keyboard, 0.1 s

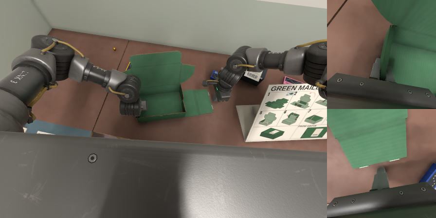R 274 730 385, 0 100 0, -12 0 99, 0. L -134 718 337, -5 90 43, 99 0 12, 9. Base. Camera 743, 0 91 41, 100 0 0

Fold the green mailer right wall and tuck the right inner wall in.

R> a5 s1 L> x1
